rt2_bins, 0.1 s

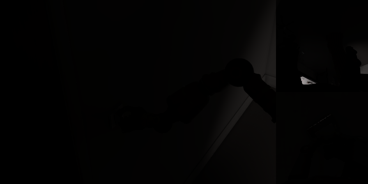R 649 -718 1216, 58 -73 -36, 11 50 -86, 0, tips 0 1 145, 23 11 109, 0 12 108, -23 11 109. L 435 370 1246, 0 0 -100, 0 -100 0, 126, tips 0 76 145, 23 -74 147, 0 -74 147, -23 -74 147. Camera 778 657 2505, -11 -75 -65, -98 18 -4

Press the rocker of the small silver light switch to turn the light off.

0 120 136 128 128 128 128 255 128 128 128 128 128 128 128 128 128 128 128 128 128 128 128 128 128 128 0 128 128 128 128 128 128 128 128 128 128 128 128
